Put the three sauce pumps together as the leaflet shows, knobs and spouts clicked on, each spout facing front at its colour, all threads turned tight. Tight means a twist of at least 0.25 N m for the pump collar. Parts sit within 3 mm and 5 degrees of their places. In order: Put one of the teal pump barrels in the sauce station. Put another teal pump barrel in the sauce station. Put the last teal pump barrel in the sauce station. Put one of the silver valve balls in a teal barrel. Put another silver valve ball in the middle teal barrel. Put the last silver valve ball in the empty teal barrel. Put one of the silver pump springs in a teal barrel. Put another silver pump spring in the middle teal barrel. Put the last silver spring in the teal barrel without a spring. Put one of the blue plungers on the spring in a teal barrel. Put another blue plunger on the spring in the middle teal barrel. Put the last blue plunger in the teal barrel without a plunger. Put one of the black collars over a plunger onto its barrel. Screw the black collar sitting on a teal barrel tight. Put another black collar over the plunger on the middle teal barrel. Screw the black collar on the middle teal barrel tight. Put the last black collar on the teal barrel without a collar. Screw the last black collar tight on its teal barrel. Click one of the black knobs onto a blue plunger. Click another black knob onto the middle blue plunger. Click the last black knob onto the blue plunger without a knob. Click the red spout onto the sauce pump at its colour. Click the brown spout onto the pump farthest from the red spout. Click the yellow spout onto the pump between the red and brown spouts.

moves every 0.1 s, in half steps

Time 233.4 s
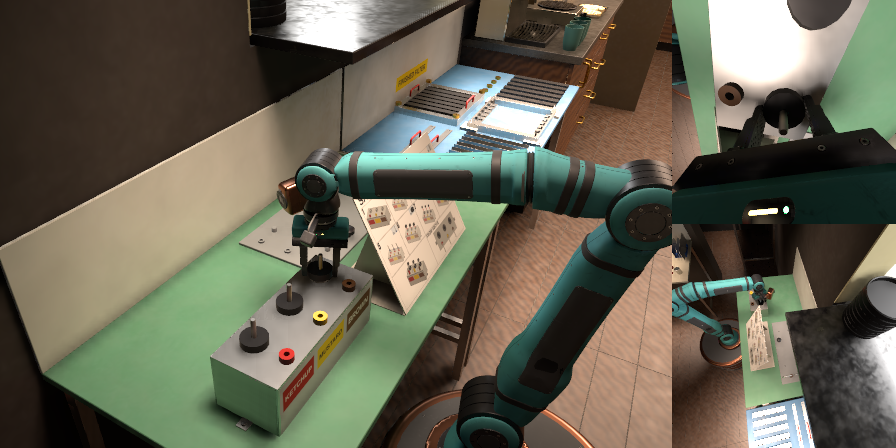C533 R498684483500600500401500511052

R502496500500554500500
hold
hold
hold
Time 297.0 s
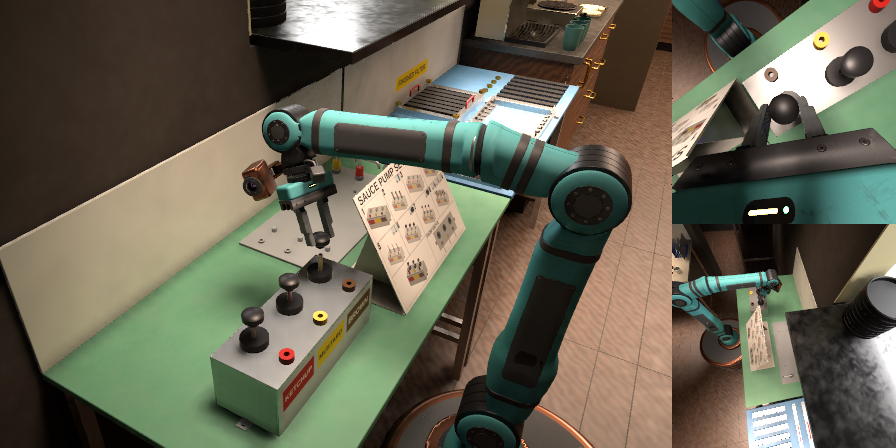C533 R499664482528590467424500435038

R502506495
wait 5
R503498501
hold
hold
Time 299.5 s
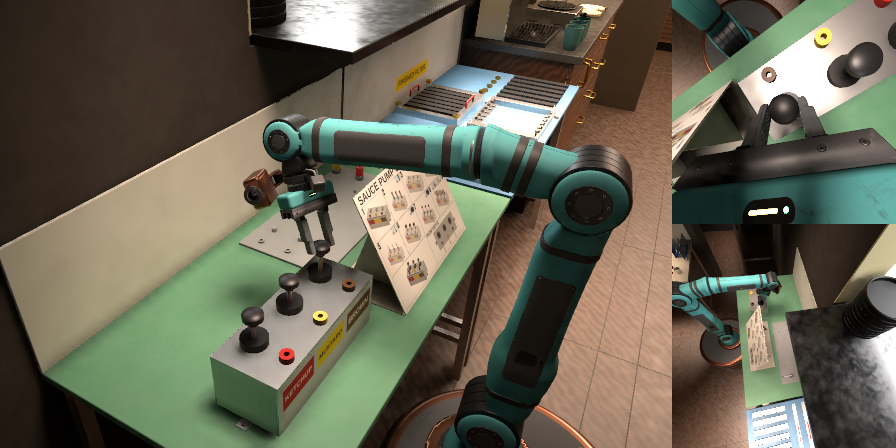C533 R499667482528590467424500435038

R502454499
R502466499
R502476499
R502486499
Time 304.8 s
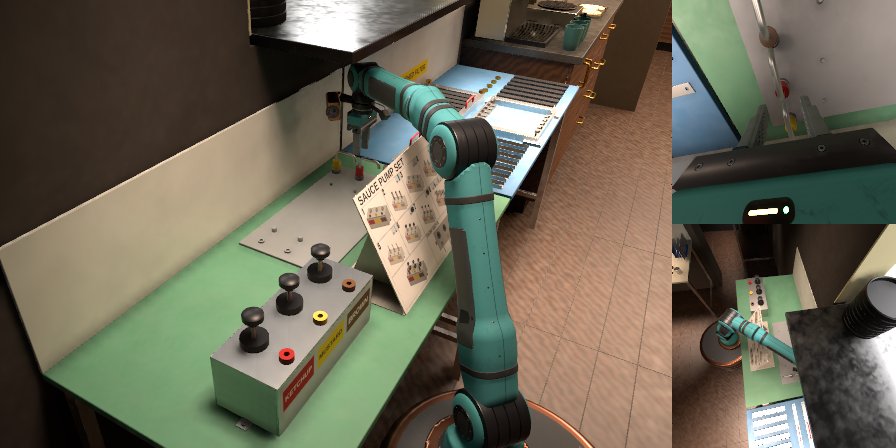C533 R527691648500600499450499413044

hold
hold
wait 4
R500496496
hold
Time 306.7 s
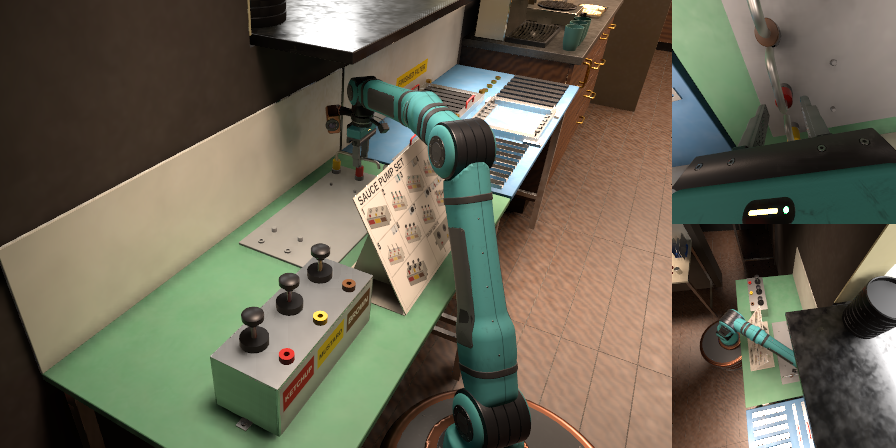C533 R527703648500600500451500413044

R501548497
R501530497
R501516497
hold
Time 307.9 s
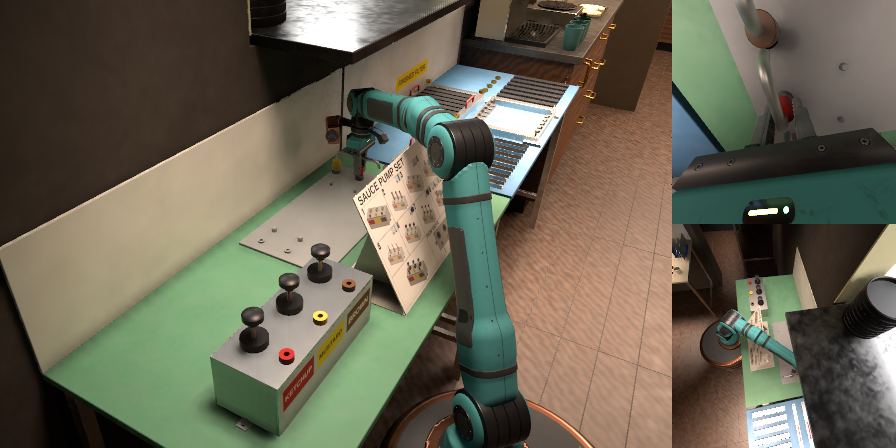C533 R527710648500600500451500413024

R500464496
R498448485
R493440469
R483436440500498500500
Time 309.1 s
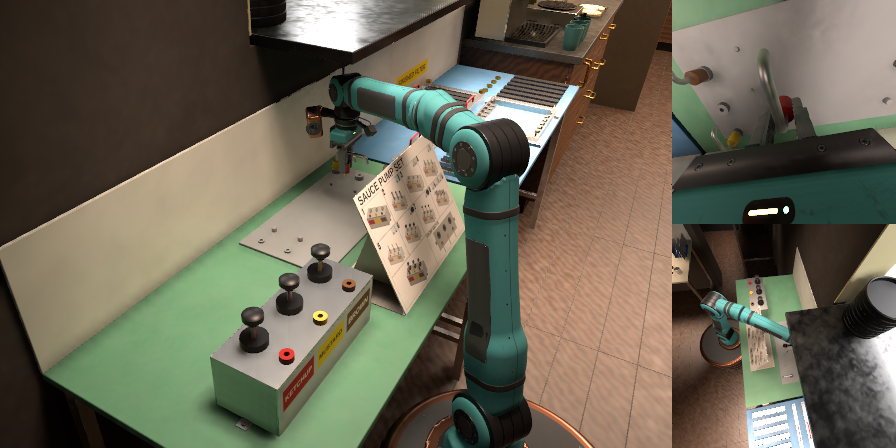C533 R513686606501600500453500412024

R456456358
R456458359
R458458360499498498500
R459458359
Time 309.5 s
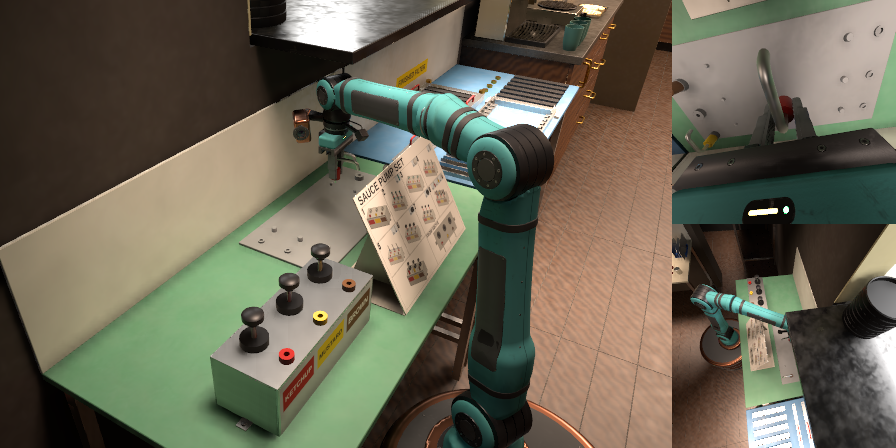C533 R506680583502600500455501411024

R460458359497498499500
R462458356498498501500
R461460356498498501500
R462460356
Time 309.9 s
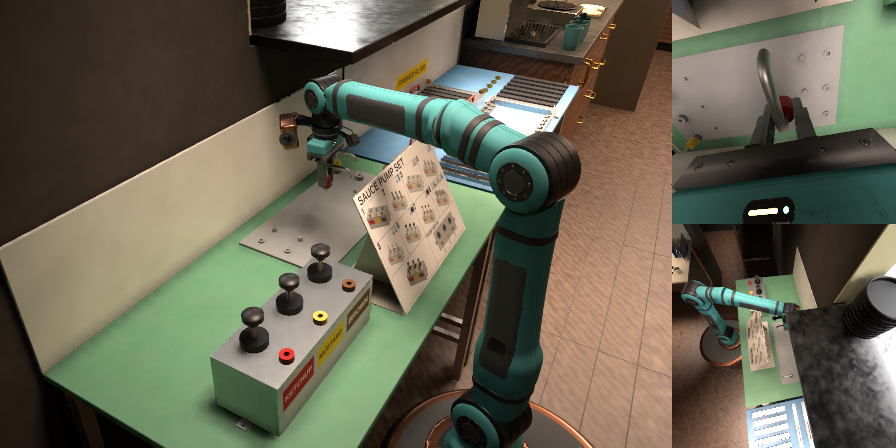C533 R499674560502600500456501410024

R464460355
R467462356
R468462356
R469464355498498501500
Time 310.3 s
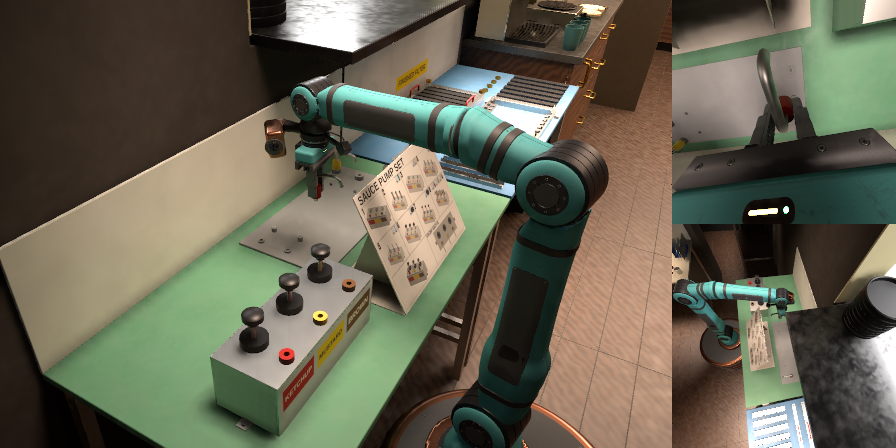C533 R494668537502600500456501410024

R471464354
R473466352
R474468354
R477470353
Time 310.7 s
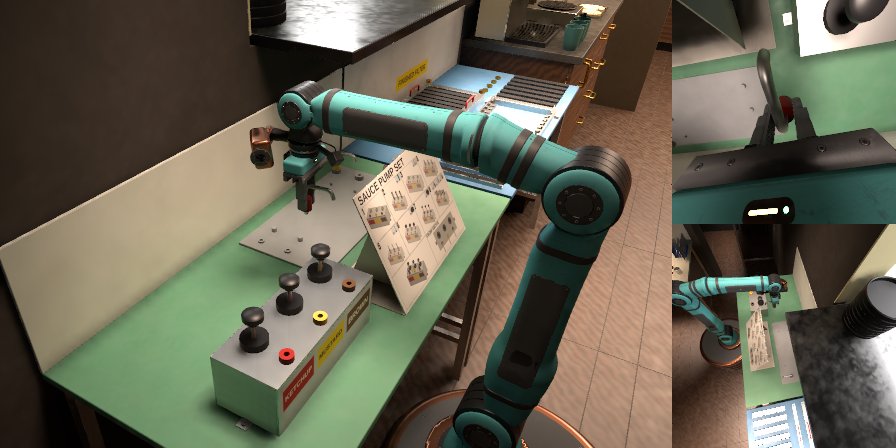C533 R490663517502600500457501410024

R479470352498502501500
R482474350
R484476349
R487480349498502501500
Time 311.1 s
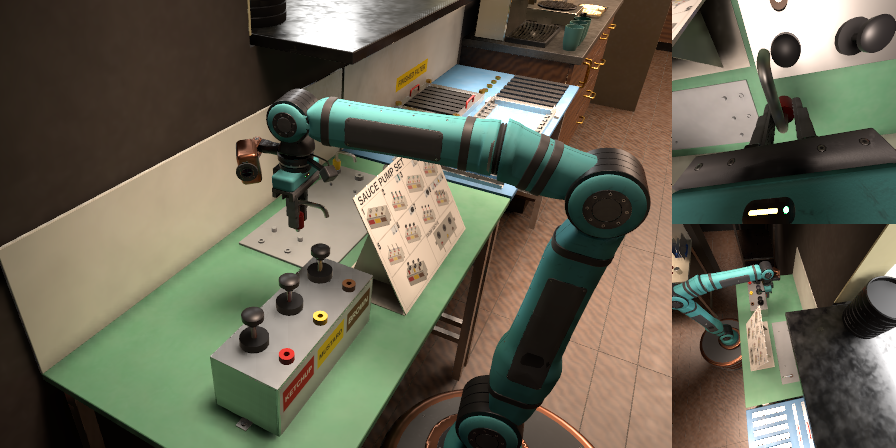C533 R486659493502600500456501410024

R487484349
R492488349498504501500
R494492348
R496500347498504501500
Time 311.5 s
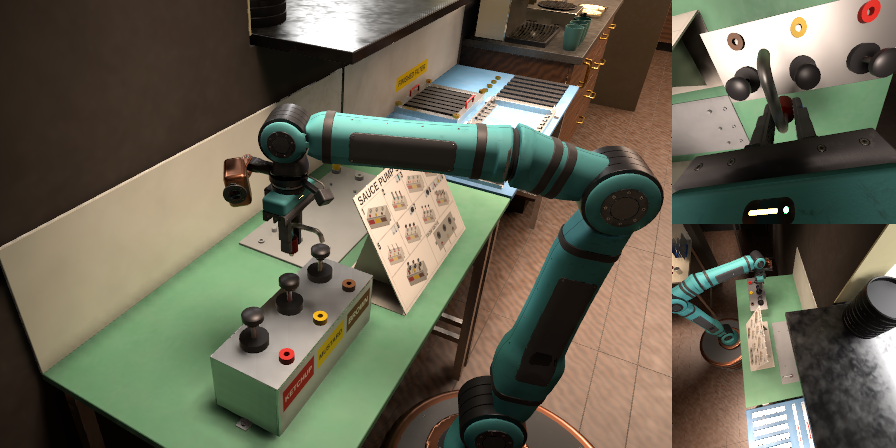C533 R484657466502600500455501411024

R497506349498504501500
R500518349498504501500
R502530353498504501500
R504544361497506502500
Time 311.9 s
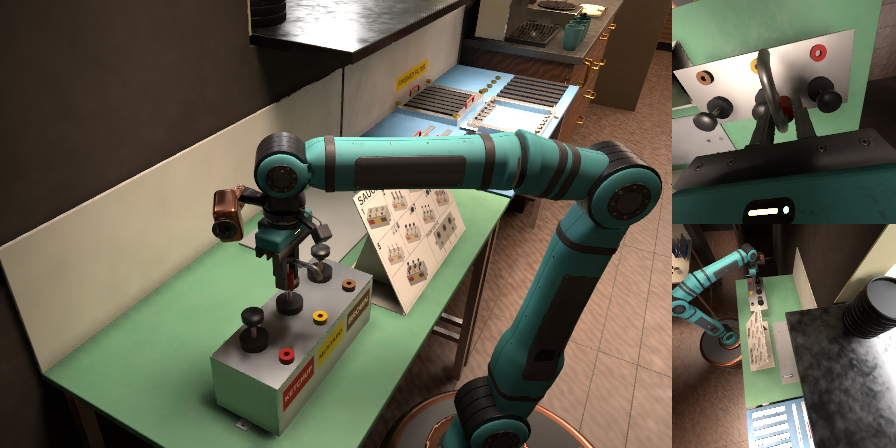C533 R484660445501600501453501412024

R506556374
R505560398499504503500
R506560423499504503500
R504550451
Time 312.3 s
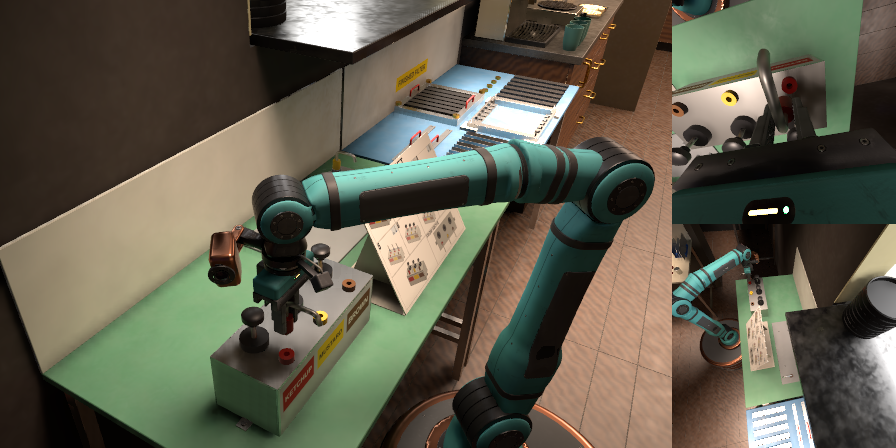C533 R485671426500600501451501413024

R503538473
R502522487
hold
hold
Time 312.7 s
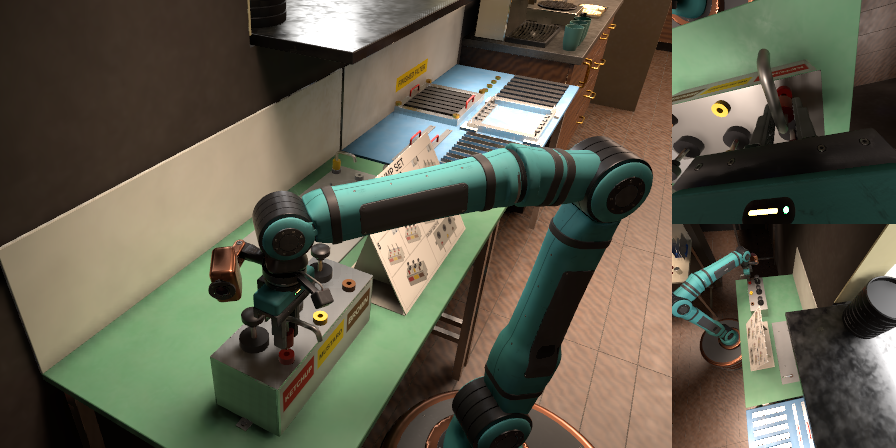C533 R485675424500600500450500413024

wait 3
R503498501
R504498503
hold
hold
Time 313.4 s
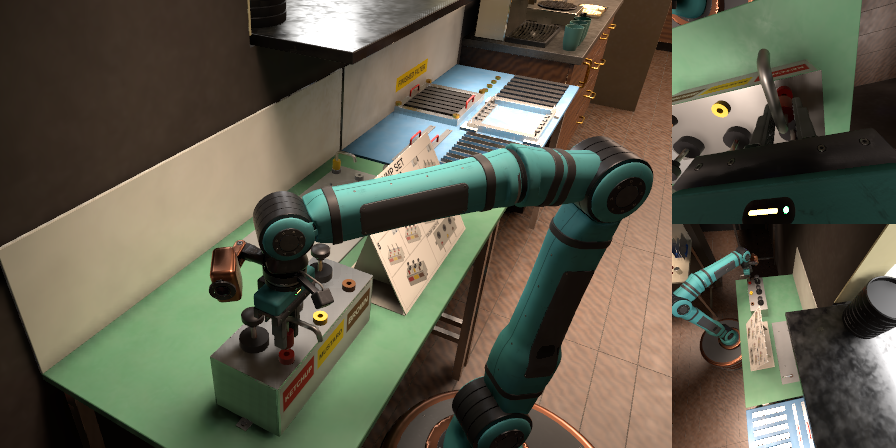C533 R485675424500600500450500413024

R503498501
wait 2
R503508501
R502516499
R502524499
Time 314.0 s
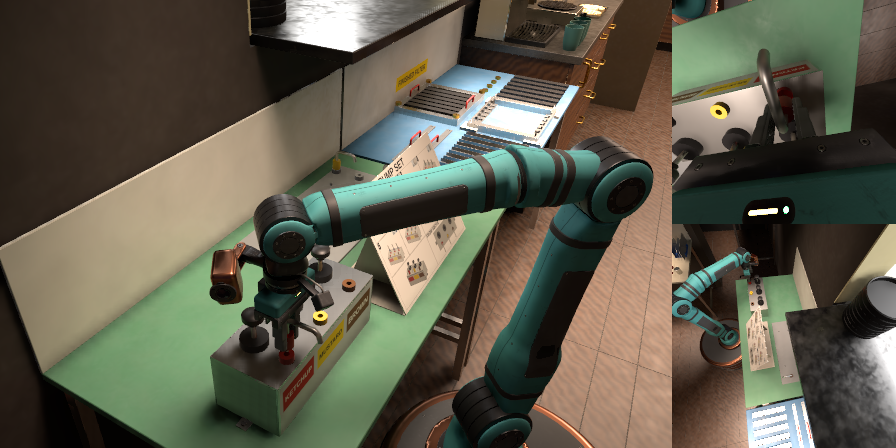C533 R485677424500600500450500413024

R502526499
R503526501
R503526501
R503524501
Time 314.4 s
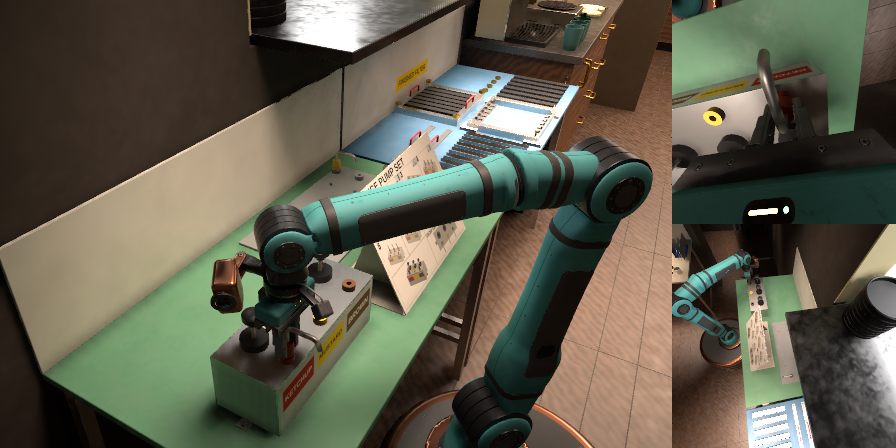C533 R485681424500600500450500413024

R503520501
R503518501
hold
R503510501
R503502501
R503496501
R503494501
R503492501
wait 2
R503492501500500500520
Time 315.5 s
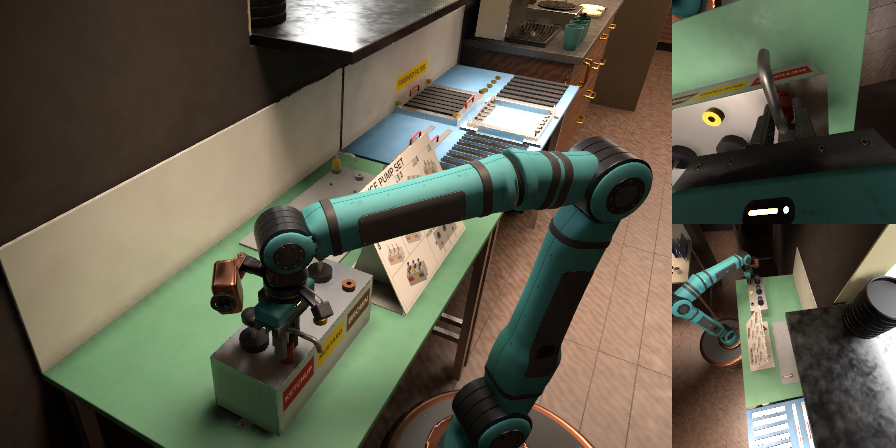C533 R485681424500600500450500413024

hold
hold
hold
R502496499
R502482499
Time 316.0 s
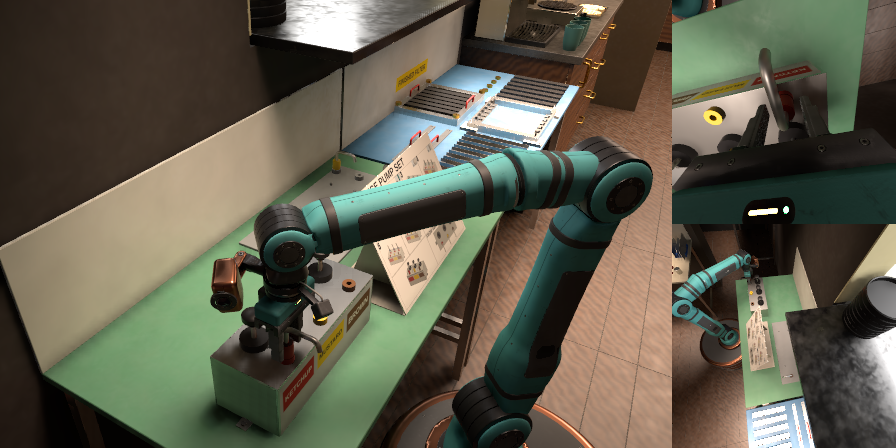C533 R485680424500600500450500413044

R503464501
R499442503
R498430508
R490428524500502500500
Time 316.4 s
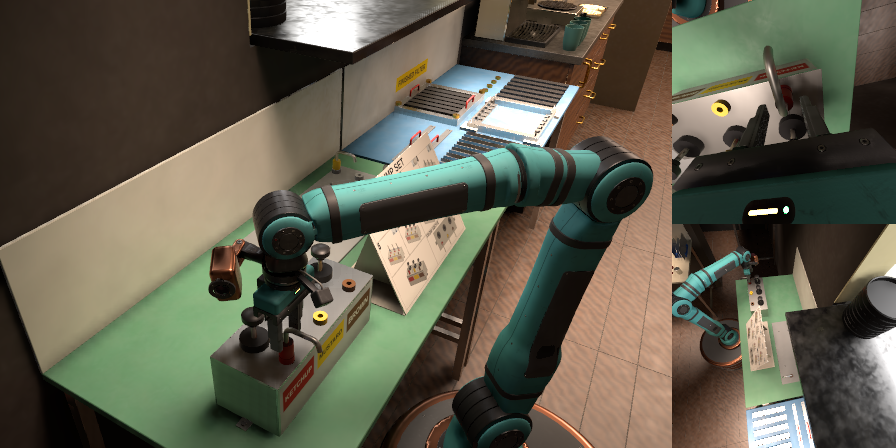C533 R485675424500600500450500413044

R487434543500504500500
R490444577500506500500
R496456606
R506470629
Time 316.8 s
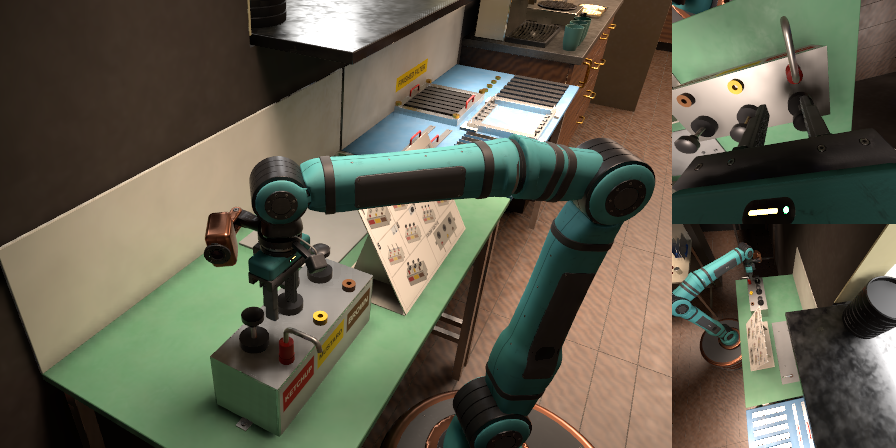C533 R483664435500600500448499415044

R512480640
R519490646503502501500
R522496647
R526502647
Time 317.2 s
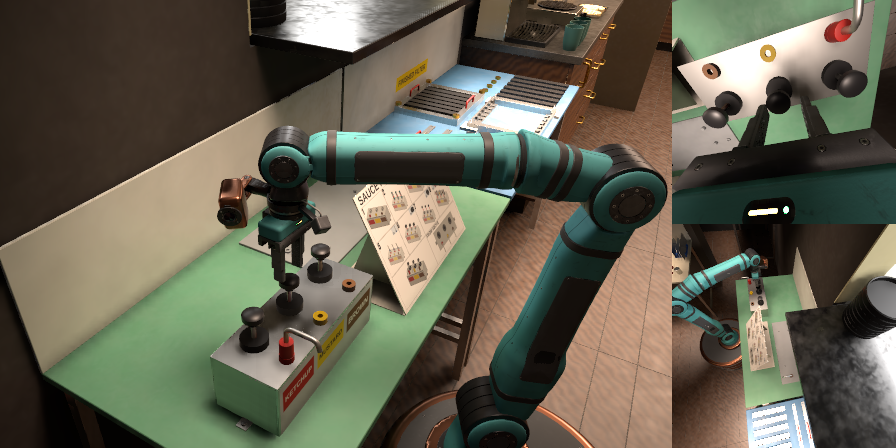C533 R484662454500600499447499415044

R528506647
R532508647
R533512646
R537514646
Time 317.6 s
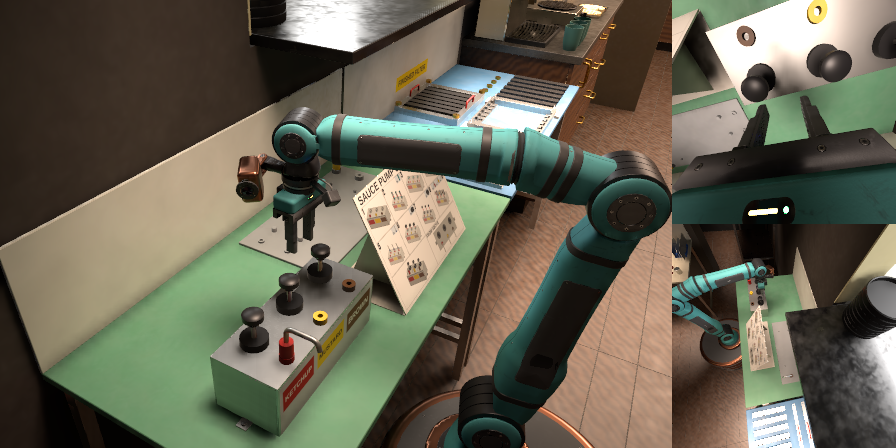C533 R488663478499600499447499415044

R538518645
R540518644
R540520644
R542520643
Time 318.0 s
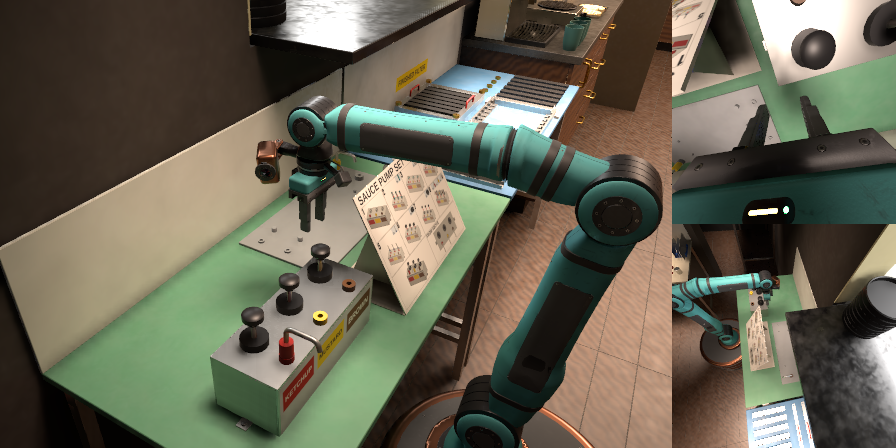C533 R495666504499600499447499415044

R543522642502498499500
R544522641
R544522641
R546524643
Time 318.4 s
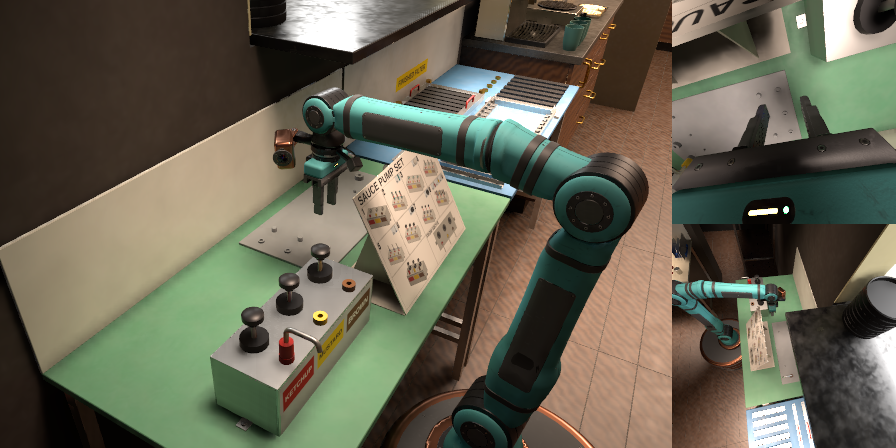C533 R500669524499600499447499415044

R548524641
R550524640
R551524640
R551524640502498499500
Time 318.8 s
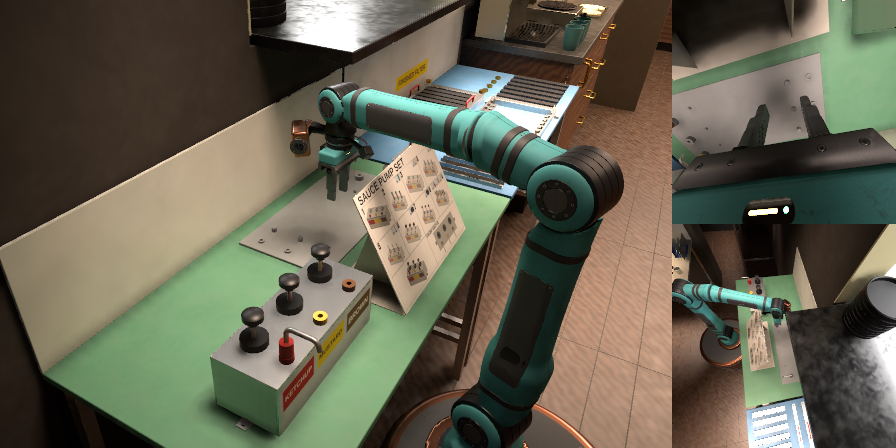C533 R507673547499600499447499415044

R553524639
R552522639
R554522638
R554522638503498498500
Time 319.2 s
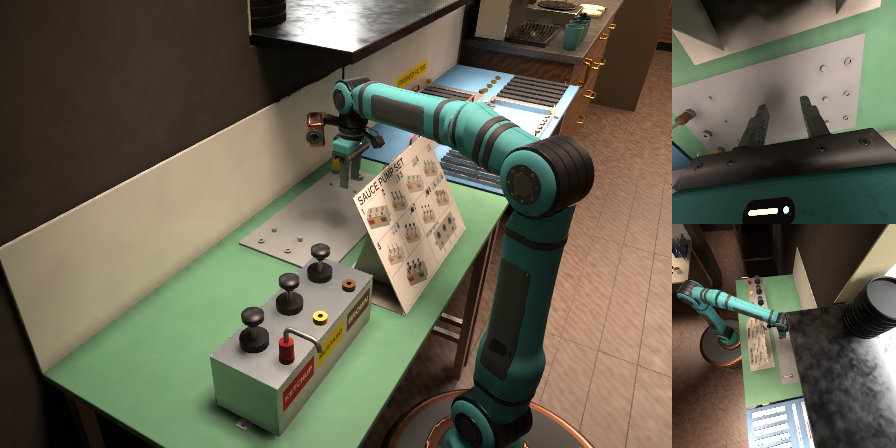C533 R516677572499600499448499415044

R557522636
R558520636
R559520635502498499500
R559520635
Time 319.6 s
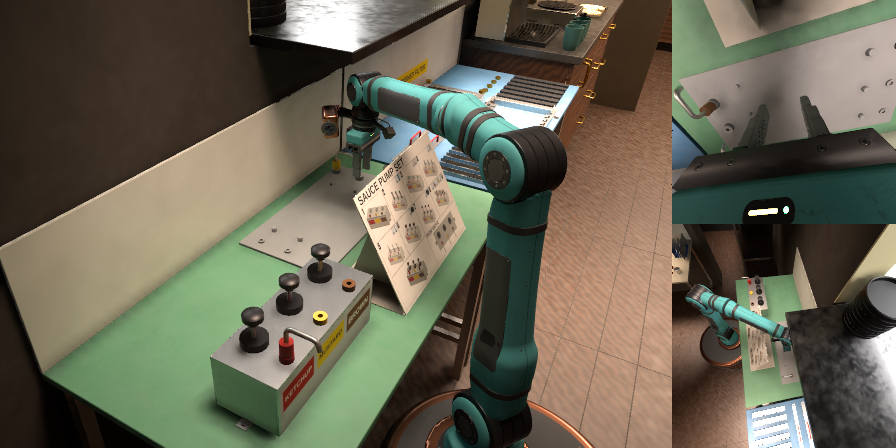C533 R525681594500600499449499414044

R560520634
R560520634
R560522631502498499500
R560524627
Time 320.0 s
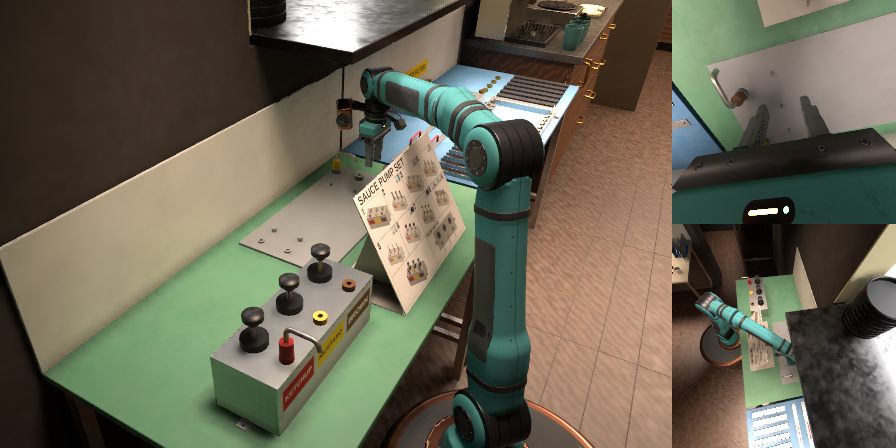C533 R535684616499600499449499414044

R558526619
R549528601
R540530581
R528528553502498499500
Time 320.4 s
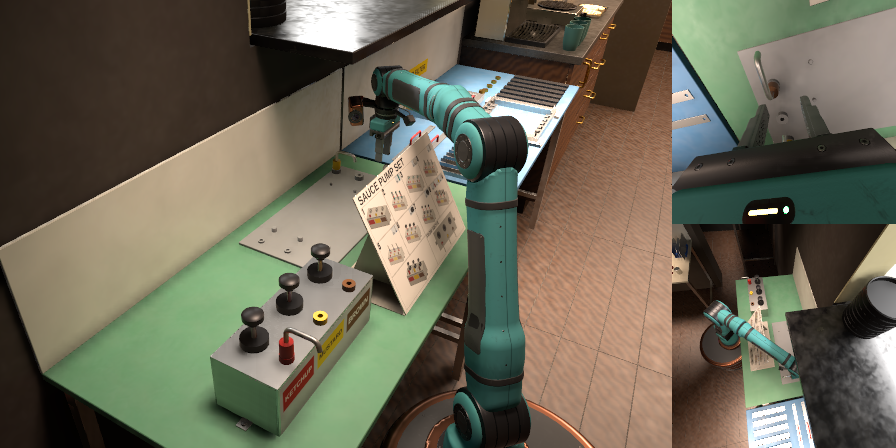C533 R543689634500600499450499413044

R517524529
R509514511
hold
hold
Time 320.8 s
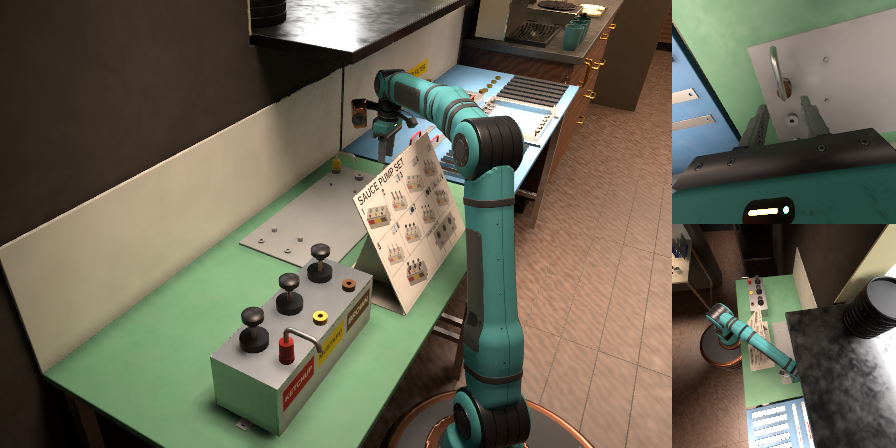C533 R545692637500600500451500413044

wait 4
R500496496
hold
hold
hold
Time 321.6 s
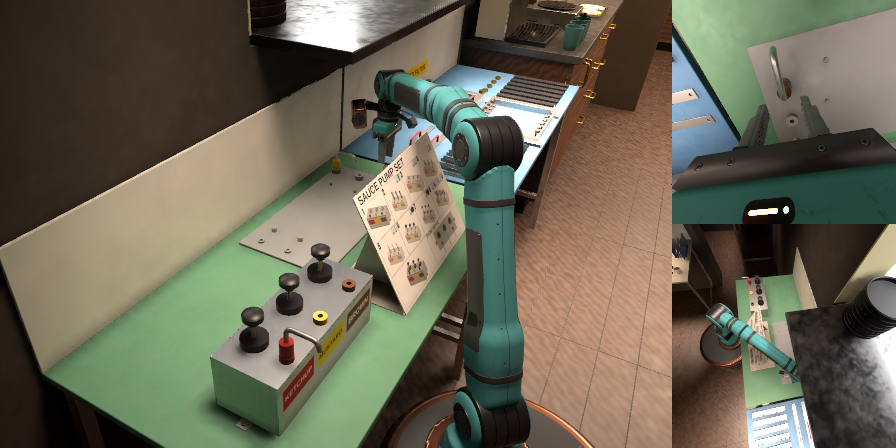C533 R545692637500600500451500413044

hold
R499512498
R499530498
R499554498
R501570497
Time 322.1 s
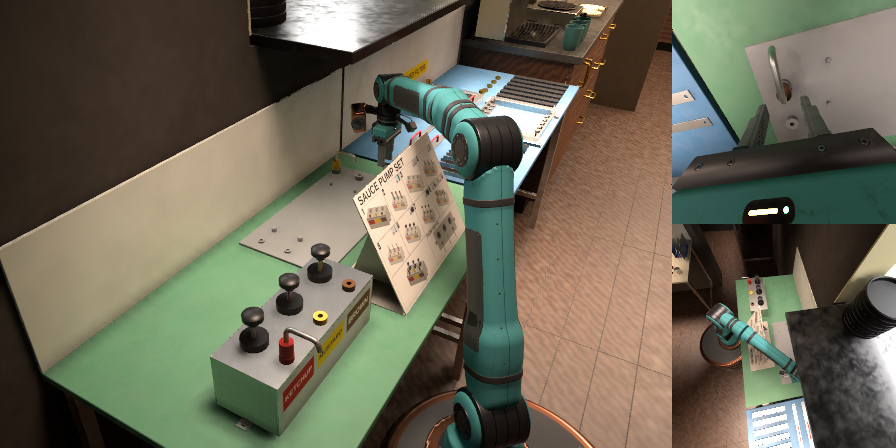C533 R545697637500600500451500413044

R501572497
R501564497
R501546497
R501530497
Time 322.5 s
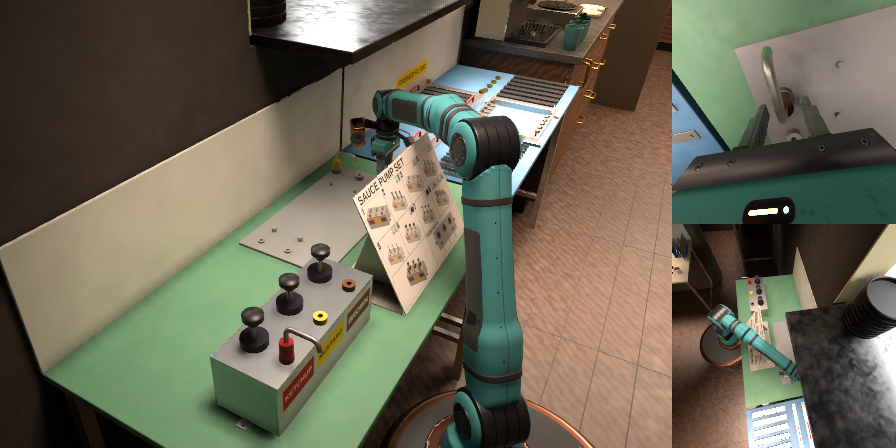C533 R545707637500600500451500413044

hold
hold
hold
R501498497500500500460
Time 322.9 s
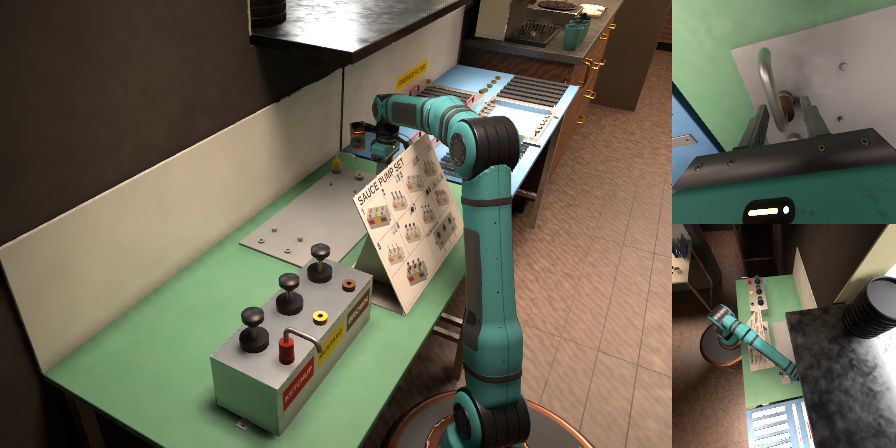C533 R545710637500600500451500413044

R501498497500500500460
R501498497500500500464
hold
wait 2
R501482497
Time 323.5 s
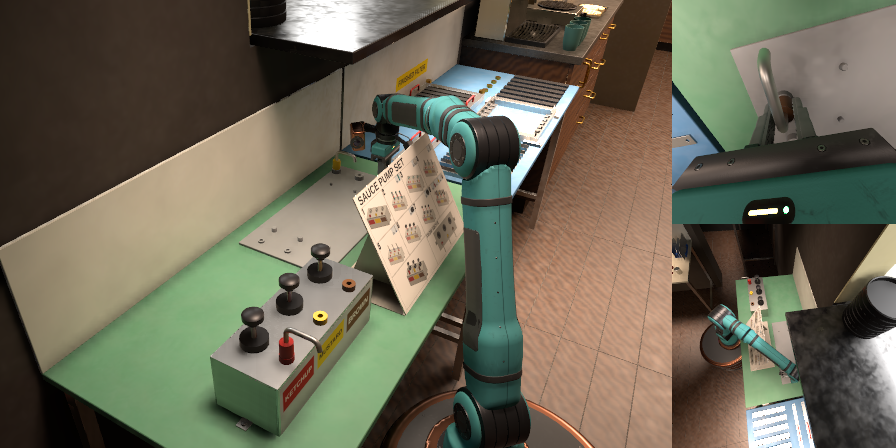C533 R545710637500600500451500413024

R501466497
R497450490
R488442479500502500500
R472440451499502498500
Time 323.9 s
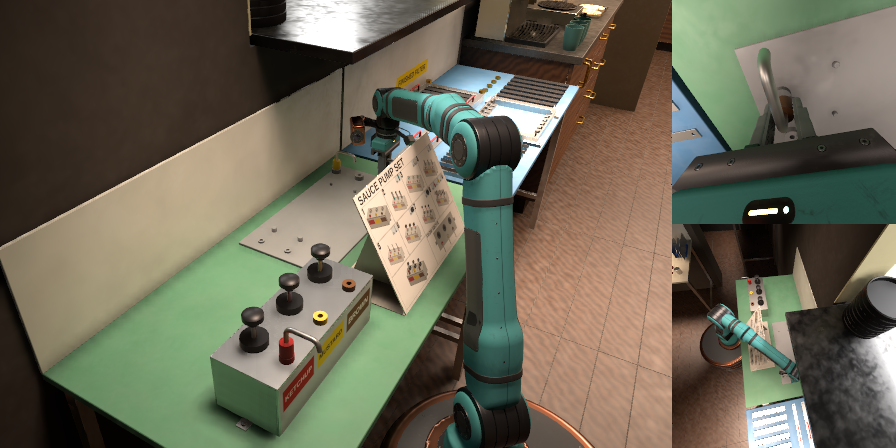C533 R544704636500600500450500413024

R455440427498502497500
R444444403497502495500
R437448389496504493500
R435452382495504494500
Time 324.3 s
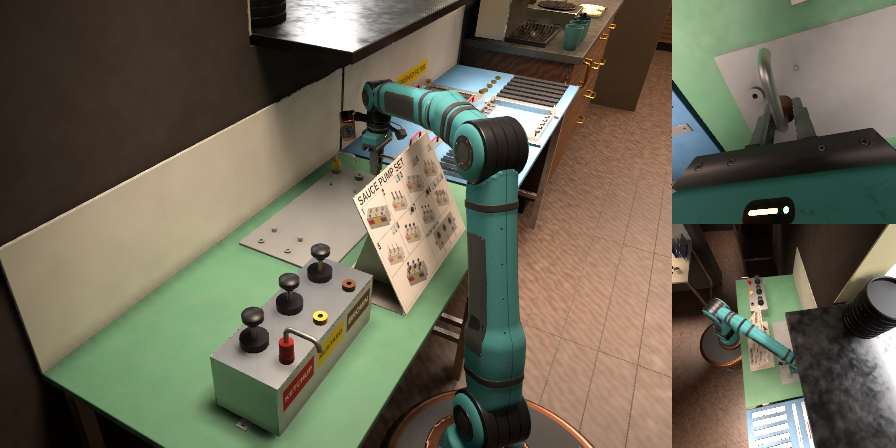C533 R538697625502600499449500414024

R433454379495504494500
R435456377
R435456376496502496500
R436456374495502496500
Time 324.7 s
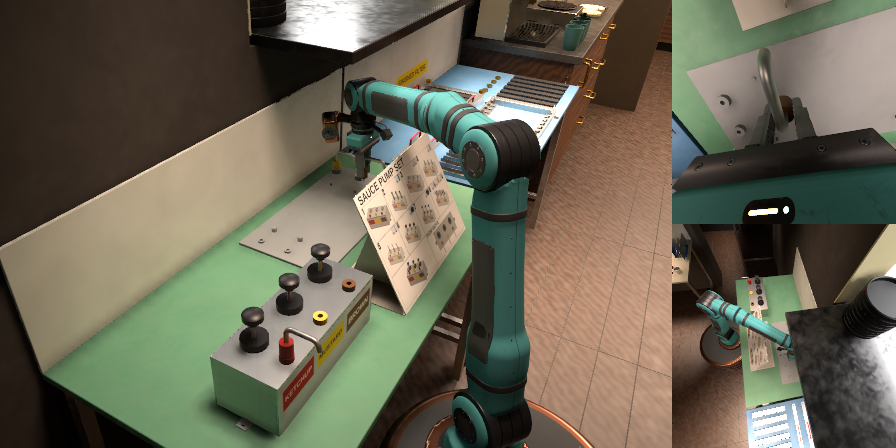C533 R526689604506600497448500415024

R437454373497502495500
R440454375496502495500
R443452373
R444448374497500498500
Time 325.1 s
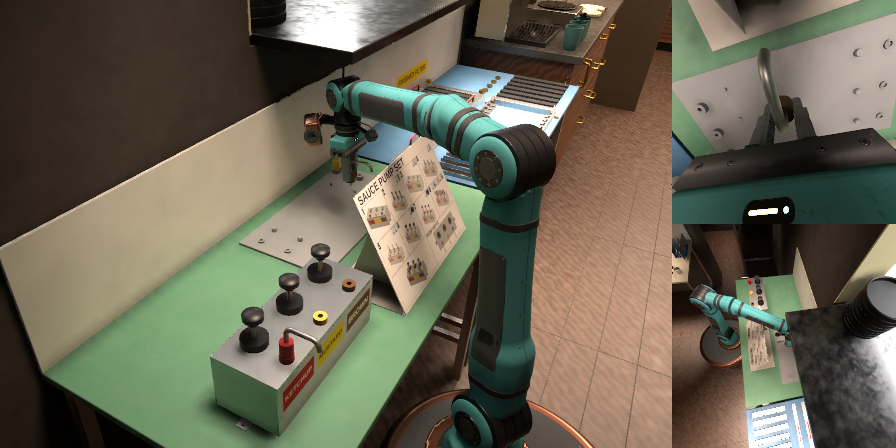C533 R517683586509600495447501415024

R447446372497500498500
R451442374497500498500
R454440374496500498500
R459438374496500498500
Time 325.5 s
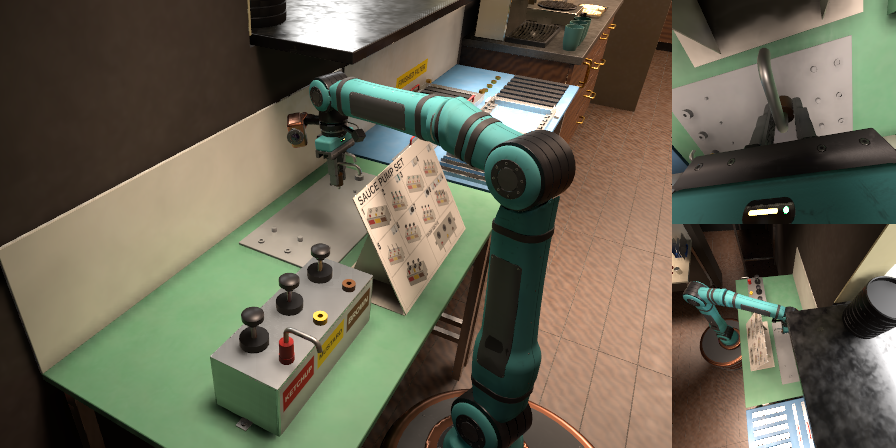C533 R507673564510599494447501415024

R461436373
R466436372498500499500
R470436371498498499500
R475440369
